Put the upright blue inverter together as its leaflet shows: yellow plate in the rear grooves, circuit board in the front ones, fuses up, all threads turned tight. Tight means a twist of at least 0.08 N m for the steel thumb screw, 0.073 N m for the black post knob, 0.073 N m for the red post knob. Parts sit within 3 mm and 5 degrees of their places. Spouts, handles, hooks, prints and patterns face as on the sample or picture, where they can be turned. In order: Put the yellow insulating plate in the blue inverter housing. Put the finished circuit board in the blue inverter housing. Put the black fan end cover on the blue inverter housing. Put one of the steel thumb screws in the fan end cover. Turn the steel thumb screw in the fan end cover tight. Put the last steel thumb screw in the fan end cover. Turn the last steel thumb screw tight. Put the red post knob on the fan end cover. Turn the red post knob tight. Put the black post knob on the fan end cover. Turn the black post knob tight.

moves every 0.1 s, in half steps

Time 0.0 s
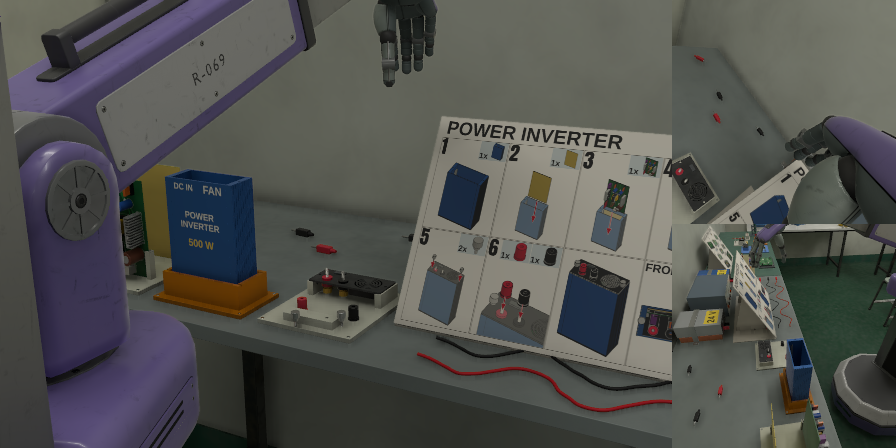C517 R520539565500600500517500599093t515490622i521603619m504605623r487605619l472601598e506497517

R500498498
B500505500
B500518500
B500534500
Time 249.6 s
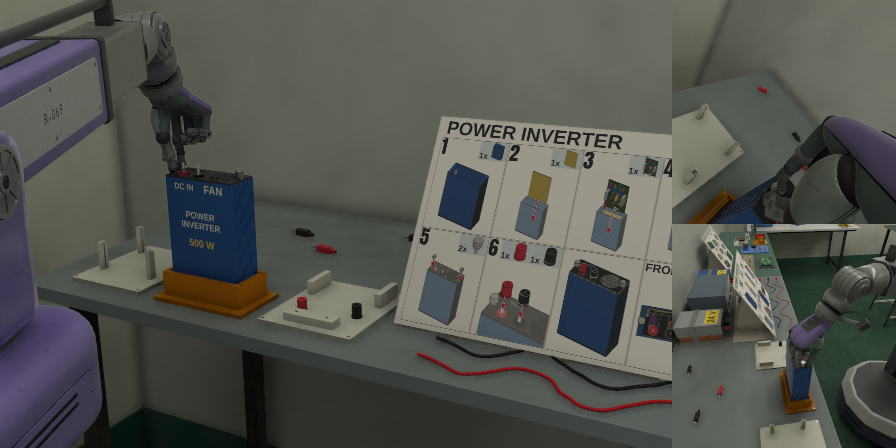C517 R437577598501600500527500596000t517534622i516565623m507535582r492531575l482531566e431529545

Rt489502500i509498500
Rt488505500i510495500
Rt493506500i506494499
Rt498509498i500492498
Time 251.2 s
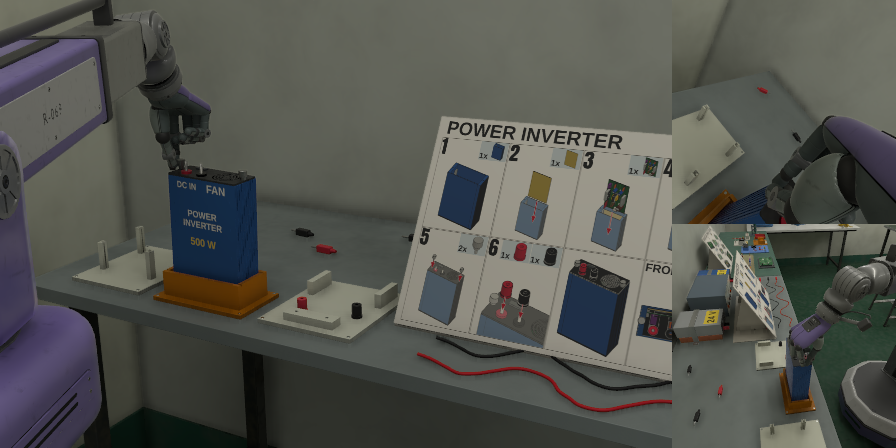C517 R437577598501600500527500596000t519542621i518554621m507535581r492531575l482531566e430529545

Rt499491501i498512502
Rt498491501i498511502
Rt494495500i502504501
Rt490500500i507499500
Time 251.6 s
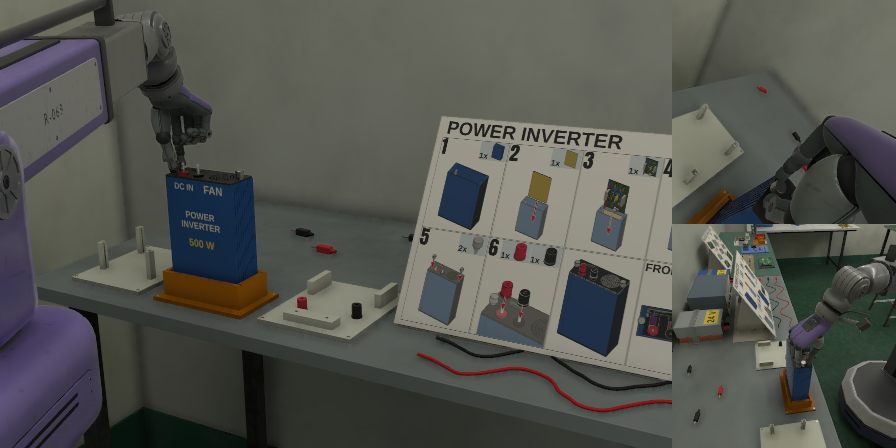C517 R437577598501600500527500596001t515534622i518565623m507535582r492531575l482531566e431529545

Rt488504500i510496500
Rt491506500i508495499
Rt496508499i503493498
Rt501511498i497490498
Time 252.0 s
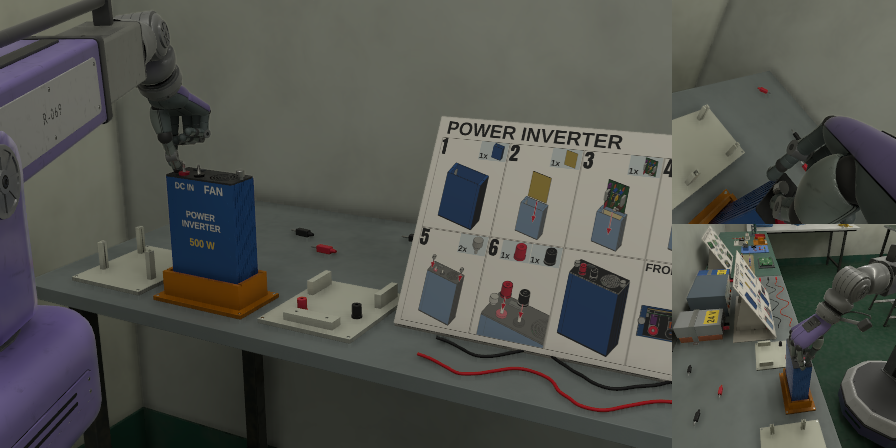C517 R437577598501600500527500596000t510538623i526558621m507536582r492531575l482531566e430529545

Rt506514496i495488496
Rt507511497i496492498
Ri497494498
Rt506511496
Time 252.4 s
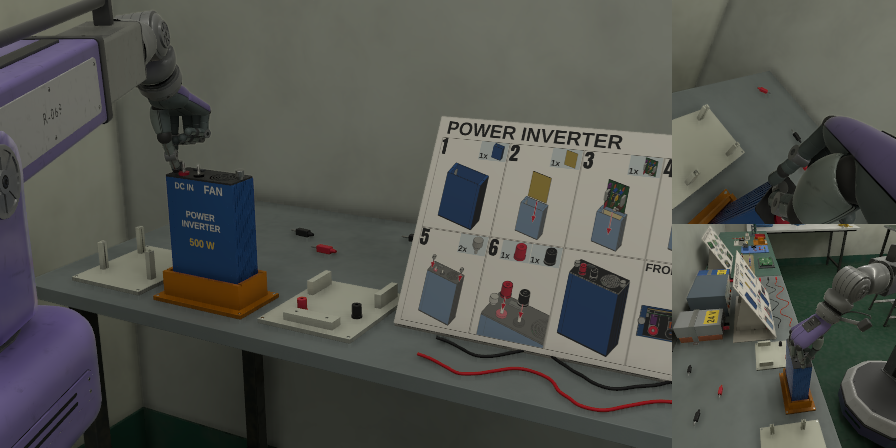C517 R437577598501600500527500596000t512539623i523555621m507536582r492531575l482531566e430529545

Rt506511495i497493497
Rt507512495
Rt507513494i497492497
Ri497491497
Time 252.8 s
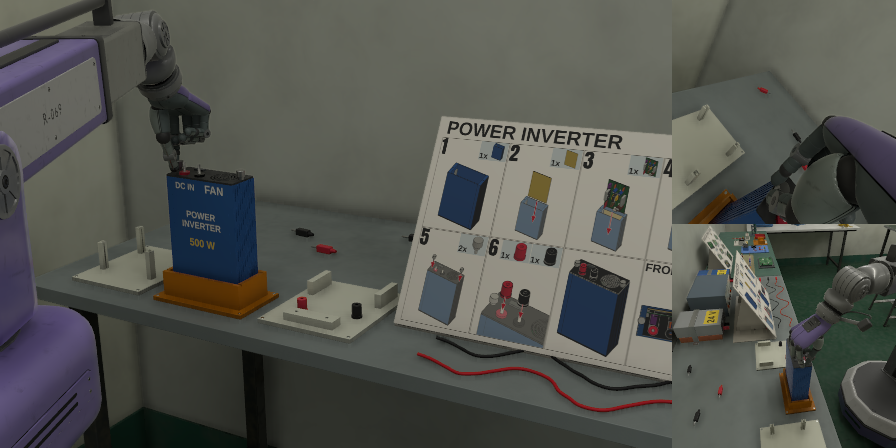C517 R437577598501600500527500596000t516539622i519557621m507535581r492531575l482531566e430529545

Rt505513494
hold
Rt498495501i499506501
Rt498491502i499509502
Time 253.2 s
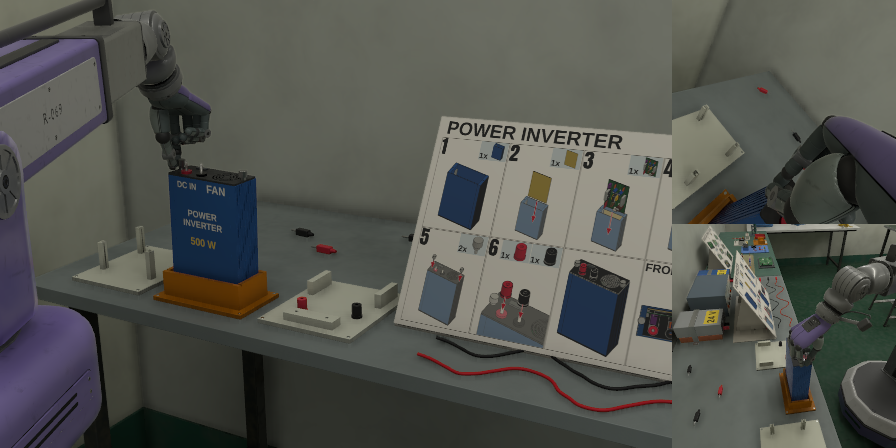C517 R437577598501600500527500596000t519542621i517557621m507535581r492531575l482531566e430529545

Rt498490502i498510502
Rt496494501i501505501
Rt492498500i506501501
Rt488503500i510497500
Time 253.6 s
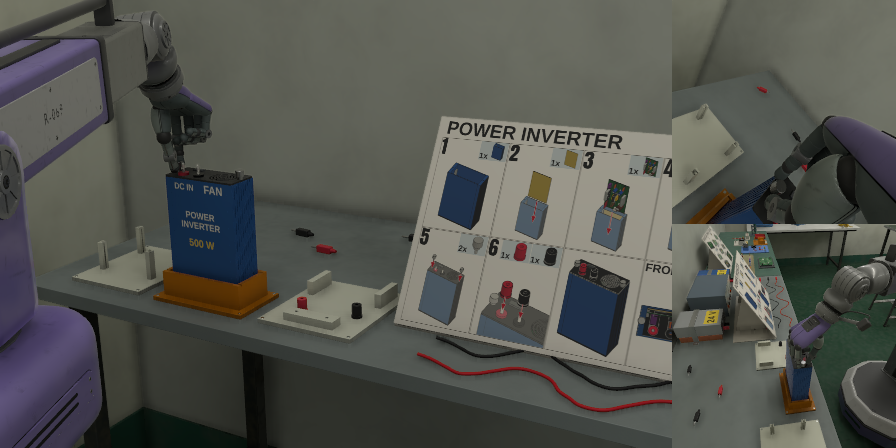C517 R437577598501600500527500596001t513534622i520565623m507535582r492531575l482531566e431529545

Rt489505500i510495500
Rt494507499i505494498
Rt499510498i499491498
Rt504513496i495488496
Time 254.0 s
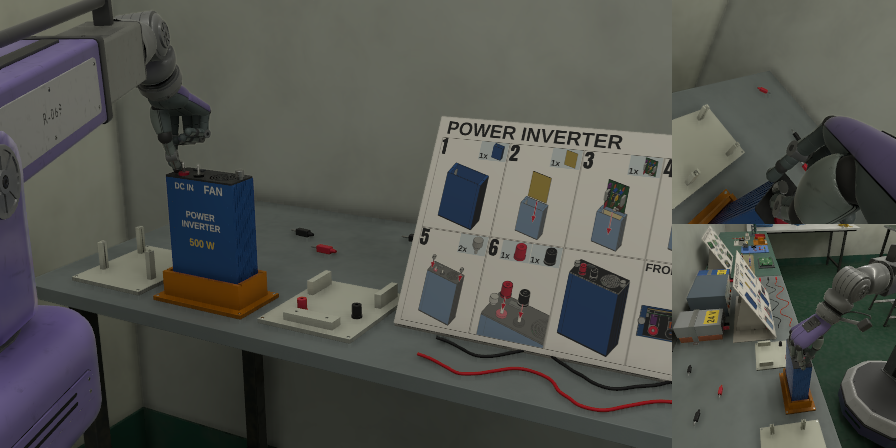C517 R437577598501600500527500596000t510539623i526556621m507536582r492531575l482531566e430529545

Rt506514496i495488497
Rt507511497i497494498
Ri497495498
Rt507511496i497494498
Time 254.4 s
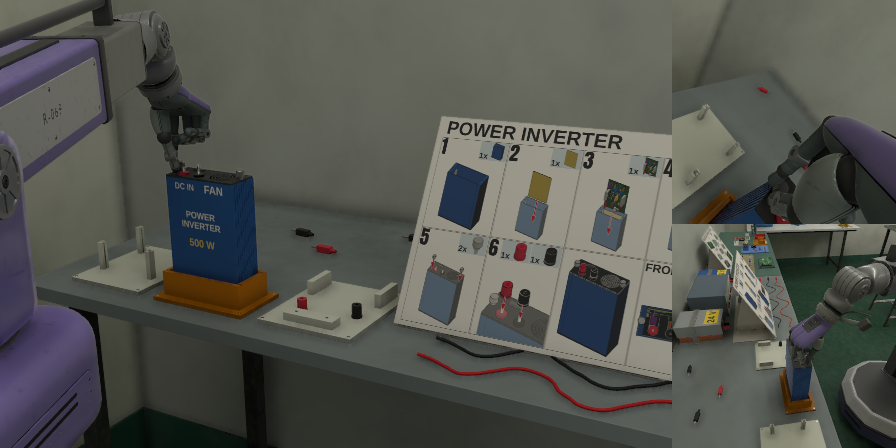C517 R437577598501600500527500596000t513539623i523554621m507536582r492531575l482531566e430529545

Rt507512495i497494498
Rt507513494i497493497
hold
Ri498493497
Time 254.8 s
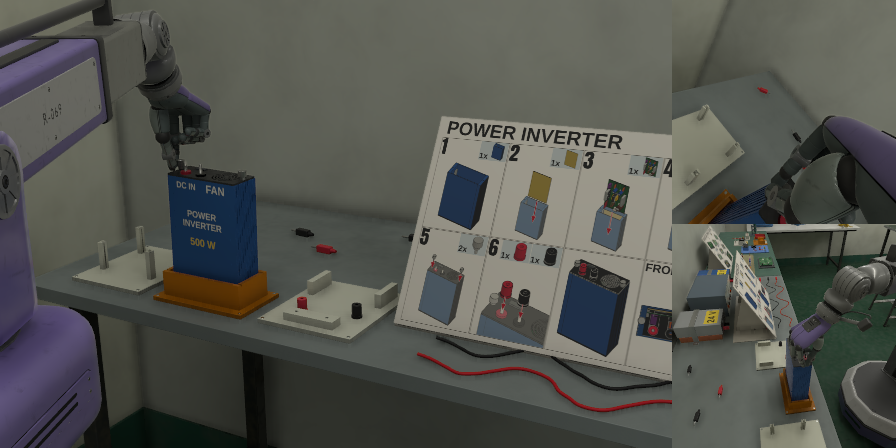C517 R437577598501600500527500596000t519543621i519554620m507535581r492531575l482531566e430529545

hold
Rt501509495
Rt498493501i498509502
Rt499491501i498512503
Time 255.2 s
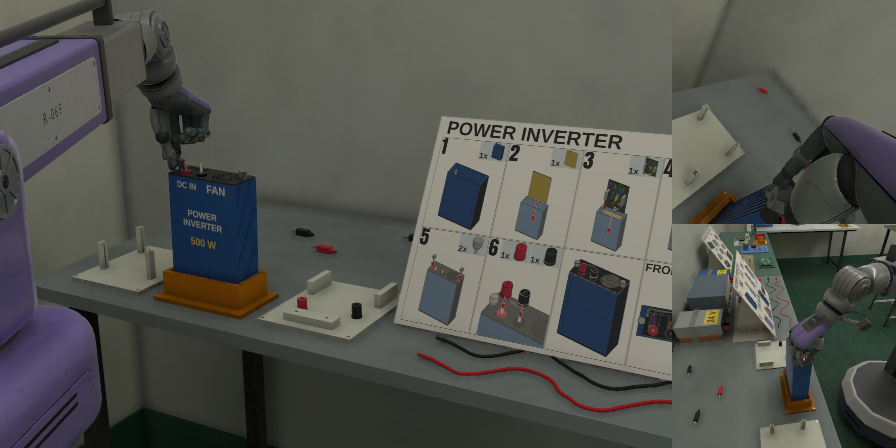C517 R437577598501600500527500596000t518540621i517557621m507535581r492531575l482531566e430529545

Rt498492501
Rt494496500i504504501
Rt490501500i509499500
Rt488504500i510495500
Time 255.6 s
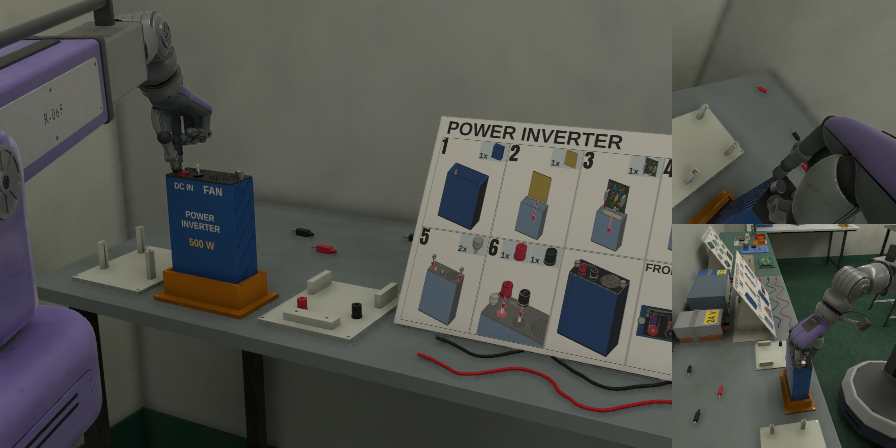C517 R437577598501600500527500596000t512535622i523564623m507535582r492531575l482531566e431529545

Rt492506500i507494499
Rt497508499i501492498
Rt502512497i496489497
Rt506514496i495488496
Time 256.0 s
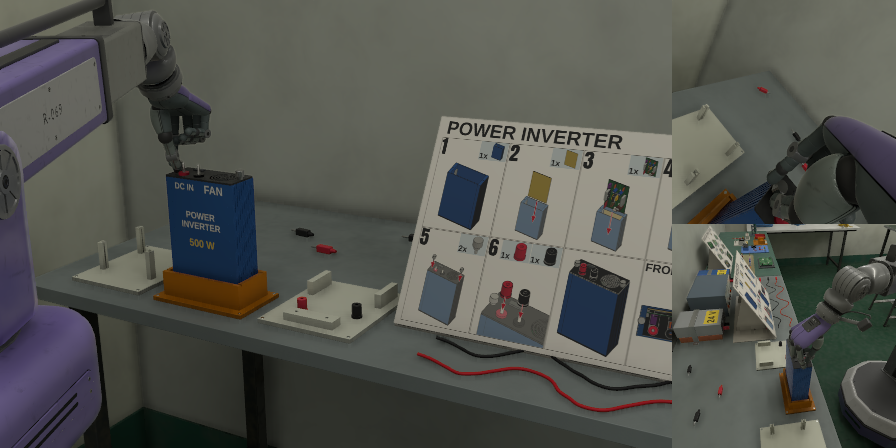C517 R437577598501600500527500596000t510539623i524555621m507536582r492531575l482531566e430529545

Rt507511497i496493498
hold
Rt506511496i497494498
Rt506512495
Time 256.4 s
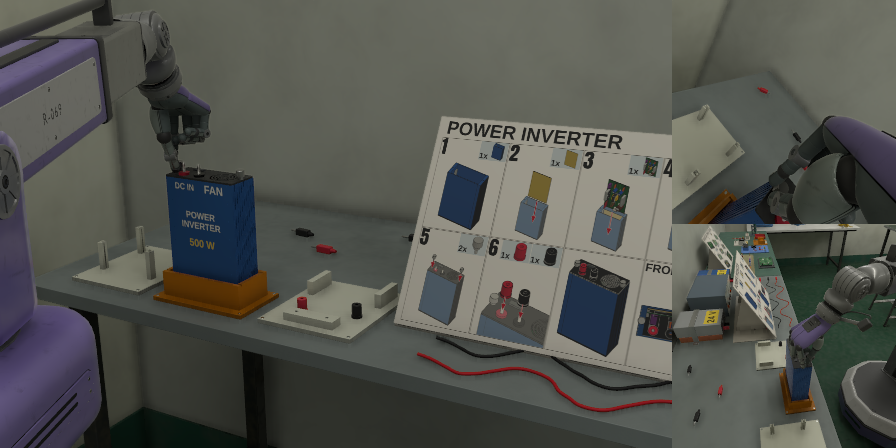C517 R437577598501600500527500596000t513539623i522555621m507536582r492531575l482531566e430529545

Ri497493497
Rt507513494i497492497
Ri497491497
Rt505513494
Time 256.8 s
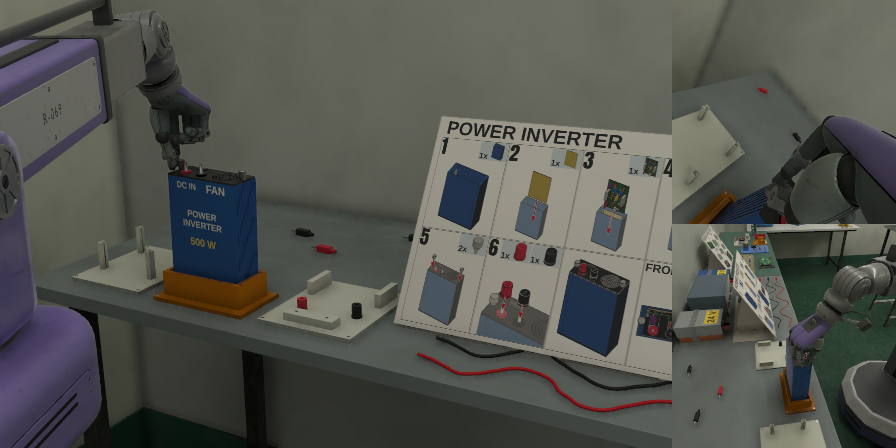C517 R437577598501600500527500596000t519543621i518554621m507535581r492531575l482531566e430529545

hold
Rt498494501i499507501
Rt498491501i498511502
Rt498491501
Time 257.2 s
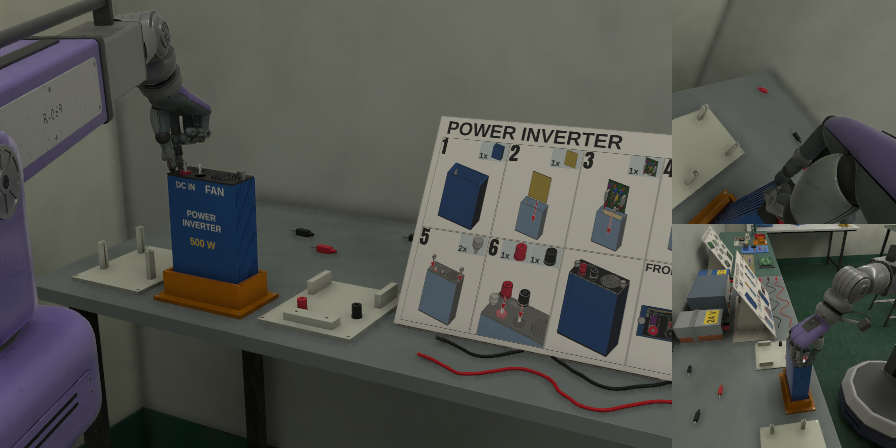C517 R437577598501600500527500596000t518537621i516563622m507535582r492531575l482531566e430529545

Rt495494500i502505501
Rt491499500i507500500
Rt488503500i510497500
Rt490505500i509496499
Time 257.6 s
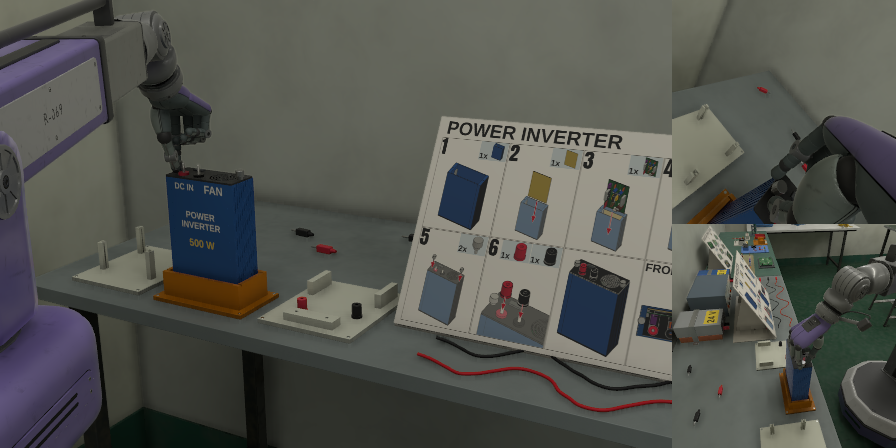C517 R437577598501600500527500596000t510535622i524563623m507535582r492531575l482531566e430529545

Rt495507500i504494499
Rt500511498i498490498
Rt505514497i495487497
Rt508511497i496491497
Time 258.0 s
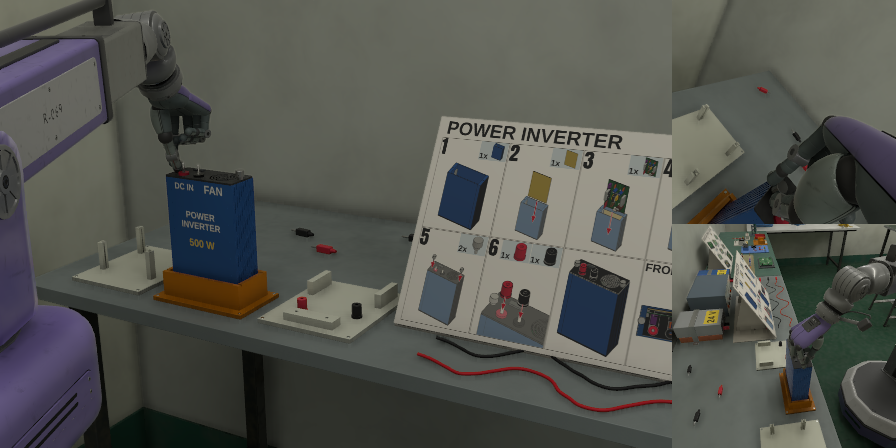C517 R437577598501600500527500596000t511539623i524554621m507536582r492531575l482531566e430529545

Ri497494498
Rt507511496
Ri497494498
Rt507512495i497493498
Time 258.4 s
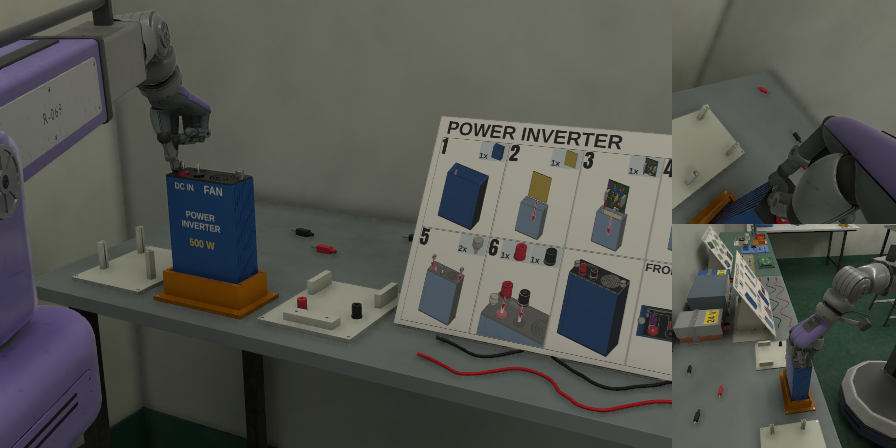C517 R437577598501600500527500596000t513539623i522555621m507536581r492531575l482531566e430529545

Rt507513494i496492497
hold
Rt507514494
hold
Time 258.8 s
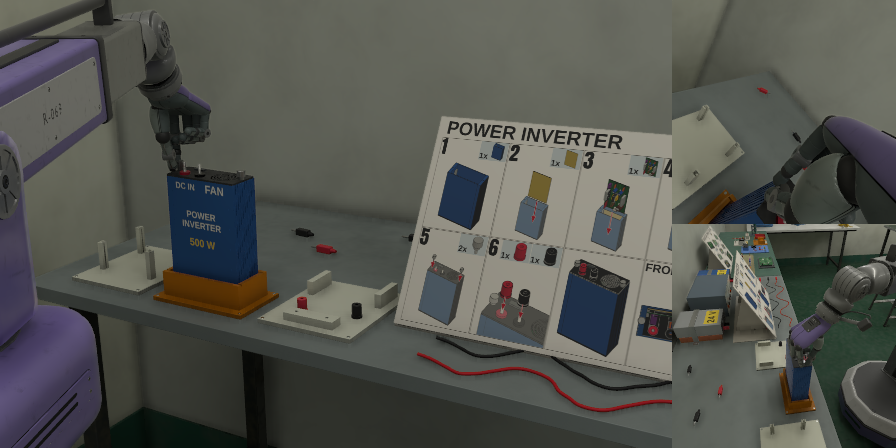C517 R437577598501600500527500596000t520542621i518557621m507535581r492531575l482531566e430529545

Rt500512495
Rt497502498i500497499
Rt496492501i498506501
Rt497489502i498509502
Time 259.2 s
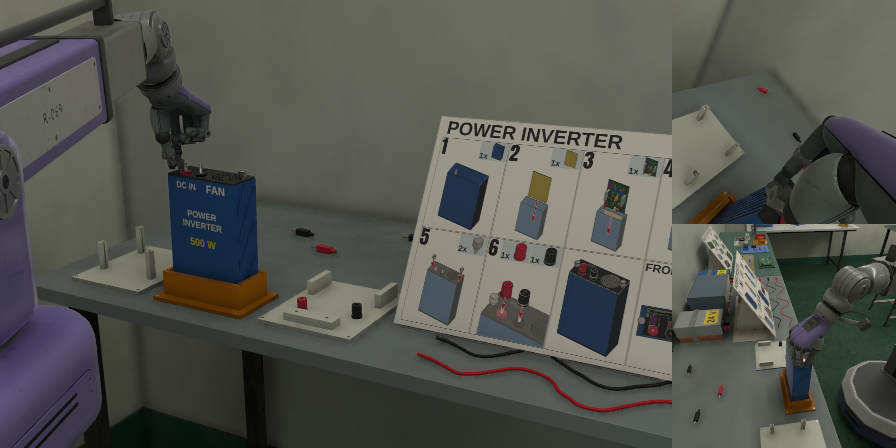C517 R437577598501600500527500596000t520542620i516559622m507535581r492531575l482531566e430529545

hold
Rt497494501
hold
hold
Rt501500500
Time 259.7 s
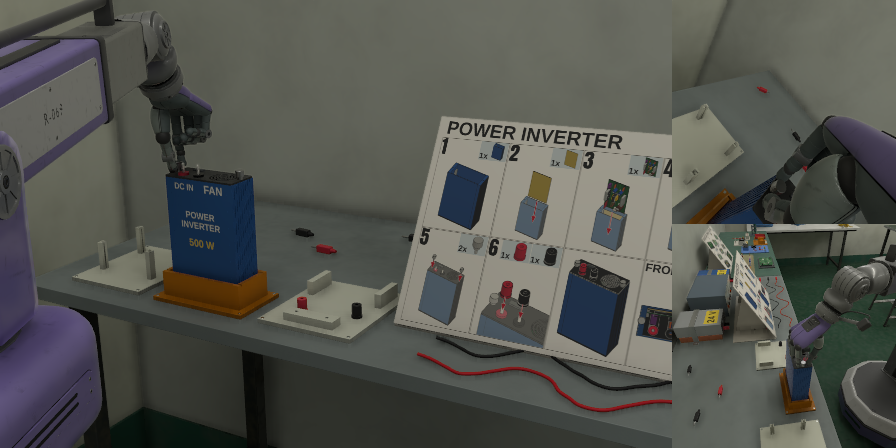C517 R437577598501600500527500596001t517533622i516565623m507535582r492531575l482531566e431529545

Rt499499500i500499500m500501503r499500502l500501503
Rt498498500m499501505l500501505
Rt498500500r499501502
Rt499504500i501496499
Ri501495499
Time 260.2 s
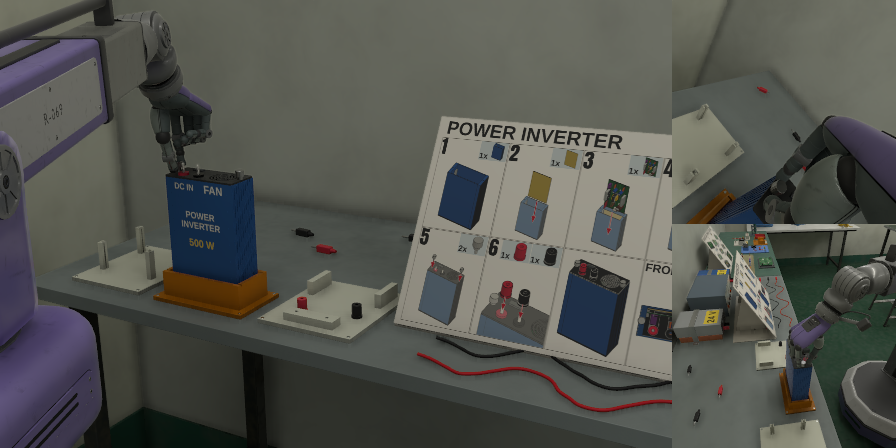C517 R437577598501600500527500596001t515534622i516563622m506536586r491532579l482532570e430529545

Rt500504500i500503500
Rt500503501i499506501
Rt500503500i499506501
Rt500500499
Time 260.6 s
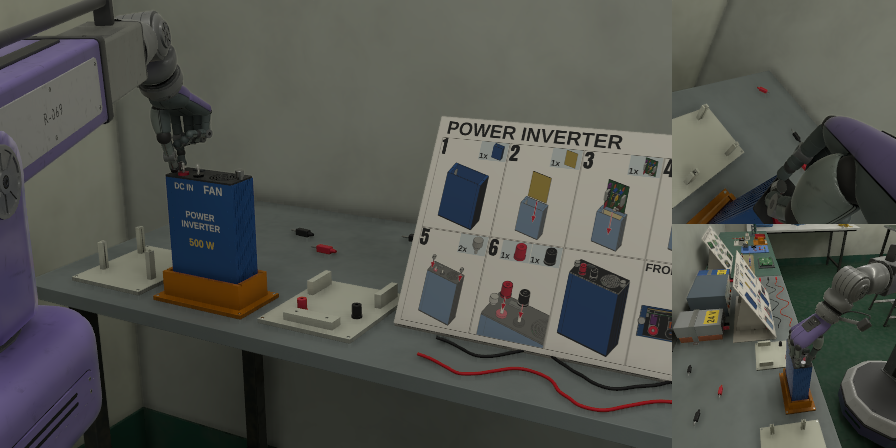C517 R437577598501600500527500596000t515537622i515568623m506536586r491532579l482532570e430529545

Rt500504498i500496500m501500499r500499498l500500499
Rt501509496i501491498m501498496r500499496l501499497
Rt501511496i501489498r500499496l501499496
Rm500498496r500499496l502499496
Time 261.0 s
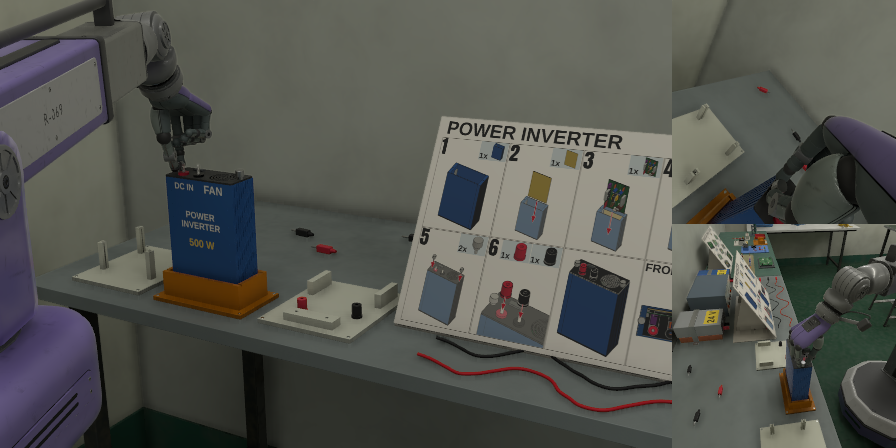C517 R437577598501600500527500596000t515539621i516563622m507535584r491531576l483531566e430529545

Rm500498496r500499496l502500496
Rt501510496m500498496r500499496l501500496
Rm500499496r500499496l501499496
Rm500499496r500499496l500499496
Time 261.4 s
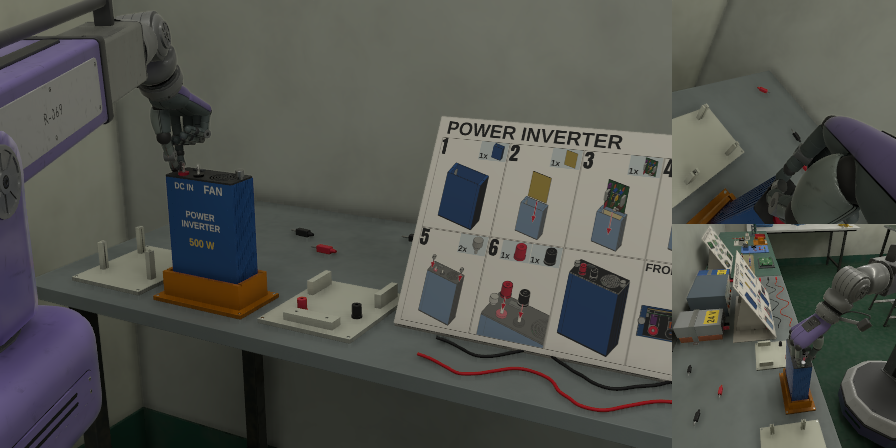C517 R437577598501600500527500596000t516539621i516563622m507533580r491529571l484530561e430529545

Rm500499496r500499496l500500497
Ri501493498m500499496r500499496l500500498
Rm500499496r500500496l500501498
Rm500499496r500500496
Rm500499496r500500496
hold
Rm500500497r500500497
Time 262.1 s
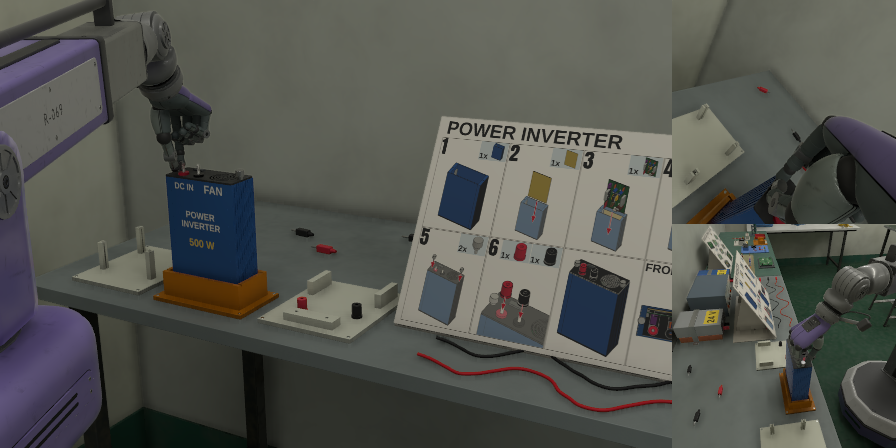C517 R437577598501600500527500596000t516539621i516563622m507532572r492529565l483531557e430529545

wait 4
Ri501490497m500500501r500500501l500500501
Rt500498500i500502500m500500503r500500503l500500502
Rt499495500i500505500m500501504r500500504l500500503
Rt496496500i504504500m500501504r500501504l500500504
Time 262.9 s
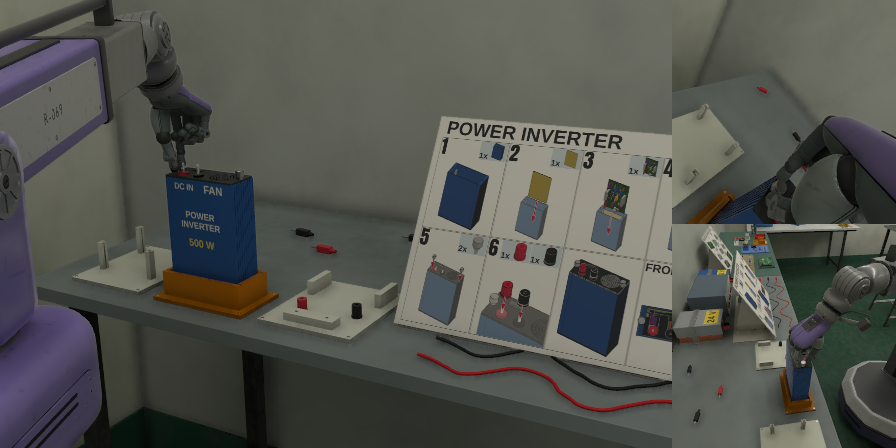C517 R437577598501600500527500596000t515536621i516566622m507533574r492529568l483531559e430529545

Rt492500500i508501500m500501504r500501503
Rt490504500i510497500r500501503l500500503
Rt491506500i508495500m500501503
Rt497507499i502493499r500500502l500501502
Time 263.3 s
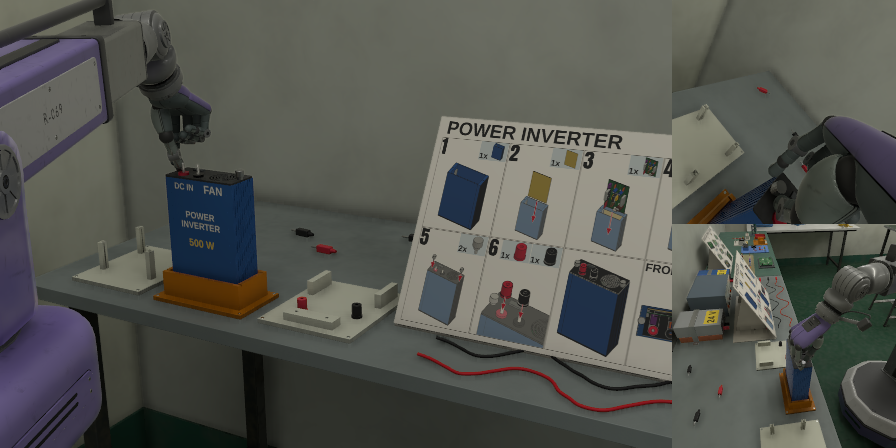C517 R437577598501600500527500596000t506539622i527563622m507534577r492530572l483531562e430529545

Rt504510498i497490498m500500502
Rt508514496i495487497r500500501
Rt510511498i496492499m500499502l500500501
Rt509510497r500501501
